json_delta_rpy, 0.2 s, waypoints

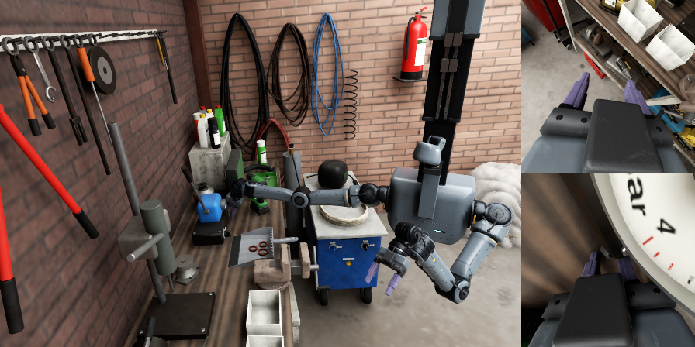R 164 -1019 24, 11 -40 -91, 24 -88 41, 34. L 576 -93 203, 73 -28 -62, -36 -93 0, 66. Base. Camera 1442 36 1015, -77 -49 -42, -50 86 -8

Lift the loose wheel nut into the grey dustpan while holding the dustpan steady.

{"right": {"position": {"x": -6.8, "y": 9.7, "z": 0.8}, "rotation": {"roll": 2.6, "pitch": 1.9, "yaw": 1.1}, "grip": 0.33}, "left": {"position": {"x": 0.1, "y": 0.1, "z": 0.1}, "rotation": {"roll": -0.1, "pitch": 0.1, "yaw": 0.1}}, "base": {"forward": 0.0, "left": 0.2, "turn_left": 0.0}}
